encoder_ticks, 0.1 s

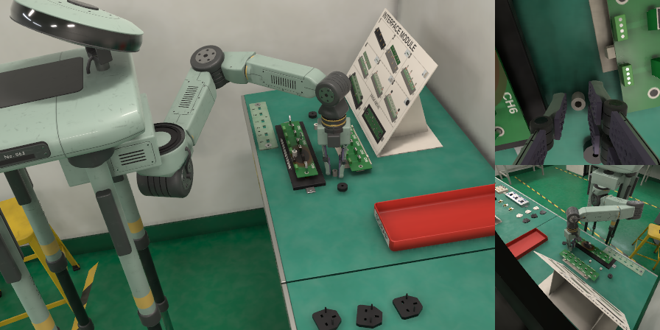R joints -64 107 85 112 72 88 -117, 672 43 26, 0 0 -100, 93 -37 0, 22. Torso joints 569. Base. Camera 253 -1074 939, 13 79 -59, 96 -24 -11
1325,3266,3020,3323,2871,3046,714,22,569,0,0,2048

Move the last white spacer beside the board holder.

1324,3270,3014,3320,2866,3051,716,22,569,0,0,2048
